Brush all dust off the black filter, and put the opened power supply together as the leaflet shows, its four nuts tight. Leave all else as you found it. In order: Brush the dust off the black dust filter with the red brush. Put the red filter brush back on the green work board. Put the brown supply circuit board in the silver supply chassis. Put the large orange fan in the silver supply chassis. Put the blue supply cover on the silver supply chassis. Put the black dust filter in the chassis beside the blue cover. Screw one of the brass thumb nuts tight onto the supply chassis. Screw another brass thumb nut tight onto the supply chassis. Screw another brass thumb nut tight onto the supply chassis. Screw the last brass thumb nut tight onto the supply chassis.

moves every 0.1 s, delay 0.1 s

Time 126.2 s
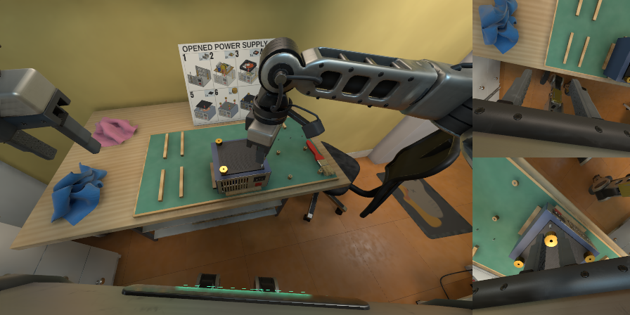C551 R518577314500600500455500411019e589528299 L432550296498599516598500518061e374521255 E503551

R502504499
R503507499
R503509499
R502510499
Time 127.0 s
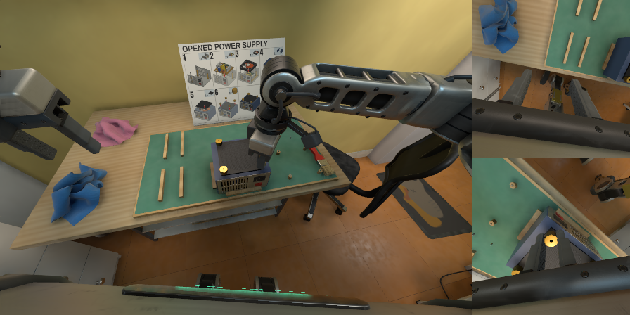C551 R520583314500600501455500411019e590531298 L432550296498599516598499518061e374521255 E503551

R500503500500503500500
R500502500500522500500
R500500500500540500500
R500500500500532500500
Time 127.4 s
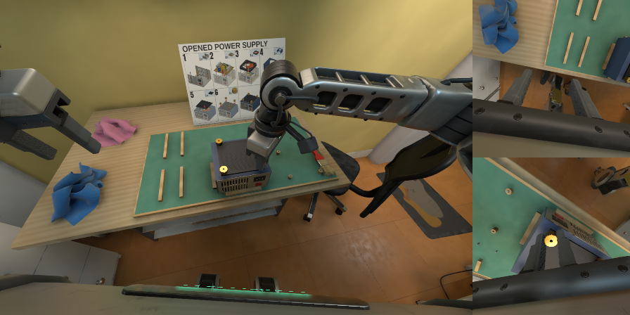C551 R520584313500600500444500417019e590532298 L432550296498599516598500518061e374521255 E503551

hold
hold
hold
R500500500500500500510
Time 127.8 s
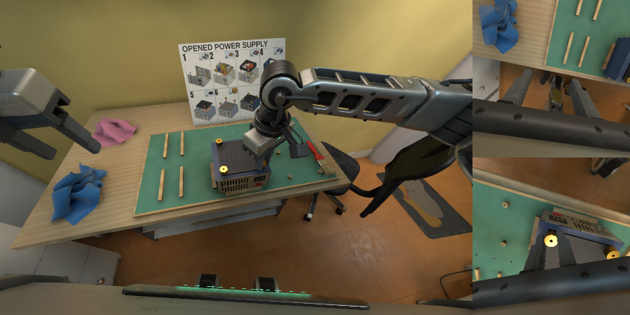C551 R520584313500600500423500436019e590533298 L432550296498599516598500518061e374521255 E503551

R500500500500500500505
hold
hold
R501501501
R502502502
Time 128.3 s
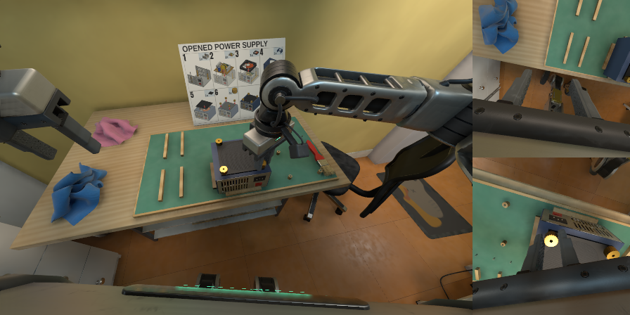C551 R520584313500600500423500436024e590533298 L432550296498599516598500518061e374521255 E503551

R500502505500499500500
R494501509500498500500
R493500513500497500500
R498500513500496500500
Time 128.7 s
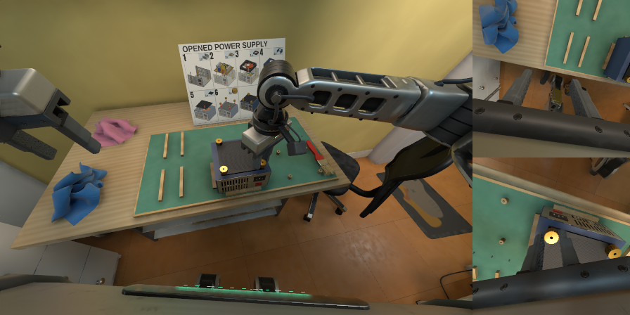C551 R518585316500600500425500434024e589533298 L432550296498599516598500518061e374521255 E503551

R506500513501496500500
R513500514501497499500
R517500509500497499500
R516499498500496500500
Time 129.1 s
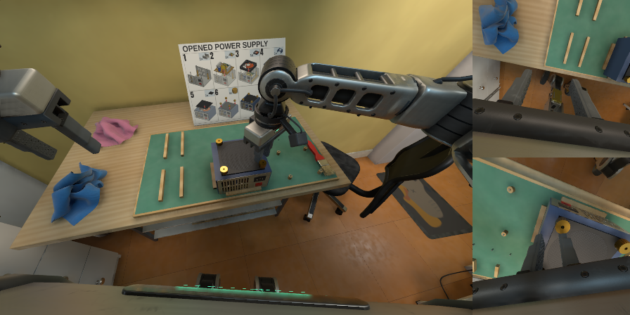C551 R521585321500600500428500431024e589533298 L432550296498599516598499518061e374521255 E503551

R516499489500496500500
R514499485500496500500
R509500487500496500500
R503500489499496500500
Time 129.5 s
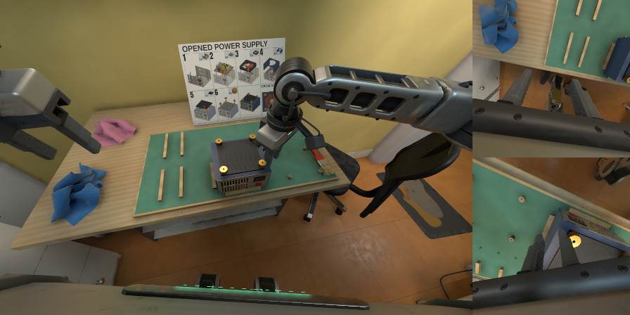C551 R527585317500600501432501427023e595532295 L432550296498599516598500518061e374521255 E503551

R495500488499496500500
R489500487500496500500
R484500491500496500500
R481500502500496500500
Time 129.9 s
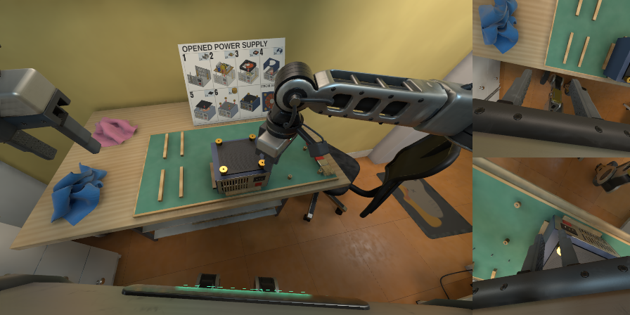C551 R525585312500600500436501423024e595533295 L432550296497599516598500518061e374521255 E503551

R481500511500497500500
R484500515500497500500
R489500513500496500500
R495500512501496501500
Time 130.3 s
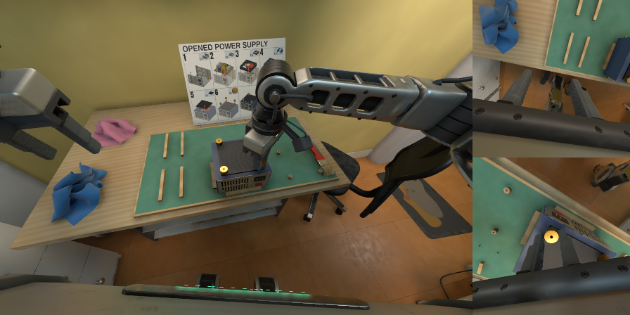C551 R518585316501600499440500420024e589533298 L432550296498599516598500518061e374521255 E503551

R503500514501497500500
R510500516501497500500
R515500511501497500500
R516500501500496500500
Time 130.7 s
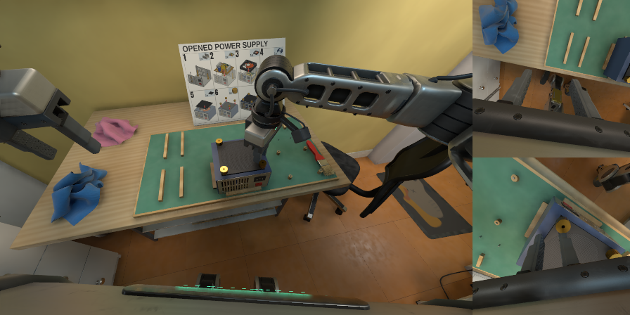C551 R520585321500600500445500417024e588532299 L432550296498599516598499518061e374521255 E503551

R517500492500496499500
R516500489500496500500
R511500489500496500500
R505500489499496500500
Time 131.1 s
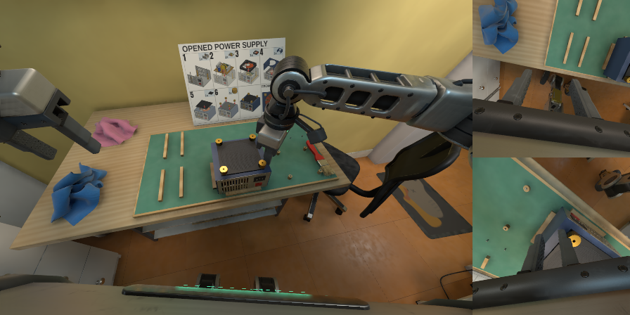C551 R526585319500600501449501414023e594532296 L432550296498599516598499518061e374521255 E503551

R498500487499496500500
R492500484499496500500
R486500487500496500500
R481500497500496500500
